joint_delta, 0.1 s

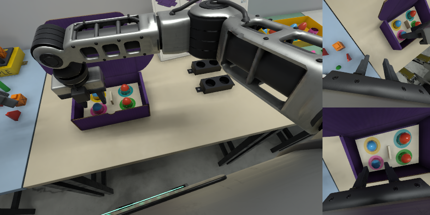R joints 78 -3 -91 77 72 -86 84, 429 93 82, 11 -1 -99, -5 -100 0, 45. L joints 92 70 -98 103 104 -68 -20, 447 286 151, 12 -35 -93, -77 -63 14, 40. Torso joints 417. Base. Head -17 57. Camera 107 -20 476, 52 -16 -84, -30 -96 0

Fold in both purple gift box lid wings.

R535569514591525496467500 L500500500500500500501500 B500500500
